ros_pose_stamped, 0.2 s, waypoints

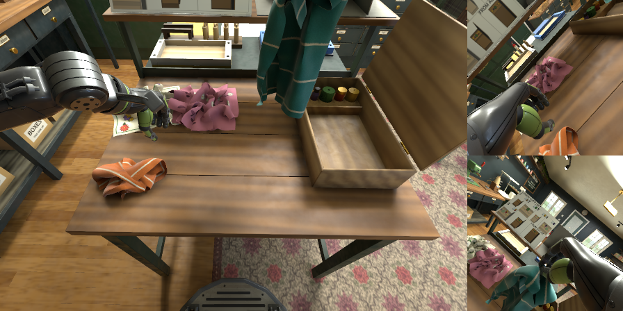R 466 -89 465, 42 11 -90, 87 22 43, 0, tips 16 43 124, 22 55 125, 3 51 124, -13 49 122, -28 50 109. L 468 192 147, 1 0 -100, -96 27 -1, 29, tips 15 -25 124, 21 -69 125, 4 -69 125, -13 -69 122, -27 -71 109. Base. Head 0 52. Camera 98 14 521, 61 -1 -79, 0 -100 1
right_pose: {position: {x: 0.4665, y: -0.0890, z: 0.4651}, orientation: {x: 0.598, y: 0.770, z: 0.174, w: 0.136}}
right_gripper: {position: 0.0000}
right_thumb: {thumb_x: 0.0156, thumb_y: 0.0435, thumb_z: 0.1240}
right_index: {index_x: 0.0217, index_y: 0.0551, index_z: 0.1253}
right_middle: {middle_x: 0.0032, middle_y: 0.0512, middle_z: 0.1245}
right_ring: {ring_x: -0.0126, ring_y: 0.0487, ring_z: 0.1218}
right_little: {little_x: -0.0278, little_y: 0.0505, little_z: 0.1093}
left_pose: {position: {x: 0.4684, y: 0.1920, z: 0.1465}, orientation: {x: -0.603, y: 0.797, z: -0.002, w: 0.005}}
left_gripper: {position: 0.0288}
left_thumb: {thumb_x: 0.0150, thumb_y: -0.0249, thumb_z: 0.1241}
left_index: {index_x: 0.0212, index_y: -0.0686, index_z: 0.1250}
left_middle: {middle_x: 0.0039, middle_y: -0.0688, middle_z: 0.1253}
left_ring: {ring_x: -0.0128, ring_y: -0.0686, ring_z: 0.1219}
left_little: {little_x: -0.0275, little_y: -0.0709, little_z: 0.1088}
base: {forward: 0.0000, left: 0.0000, turn_left: 0.000}
head: {pan: -0.001, tilt: 0.907}

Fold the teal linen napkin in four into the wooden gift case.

right_pose: {position: {x: 0.4667, y: -0.0883, z: 0.4646}, orientation: {x: 0.599, y: 0.770, z: 0.174, w: 0.135}}
right_thumb: {thumb_x: 0.0188, thumb_y: 0.0711, thumb_z: 0.1090}
right_index: {index_x: 0.0199, index_y: 0.0389, index_z: 0.1181}
right_middle: {middle_x: 0.0047, middle_y: 0.0446, middle_z: 0.1207}
right_ring: {ring_x: -0.0123, ring_y: 0.0494, ring_z: 0.1211}
left_pose: {position: {x: 0.4678, y: 0.1917, z: 0.1455}, orientation: {x: -0.603, y: 0.797, z: -0.002, w: 0.005}}
left_gripper: {position: 0.0291}
left_thumb: {thumb_x: 0.0147, thumb_y: -0.0242, thumb_z: 0.1244}
left_index: {index_x: 0.0209, index_y: -0.0694, index_z: 0.1259}
left_middle: {middle_x: 0.0038, middle_y: -0.0683, middle_z: 0.1255}
left_ring: {ring_x: -0.0122, ring_y: -0.0683, ring_z: 0.1220}
left_little: {little_x: -0.0274, little_y: -0.0710, little_z: 0.1088}
base: {forward: -0.0001, left: 0.0000, turn_left: 0.000}
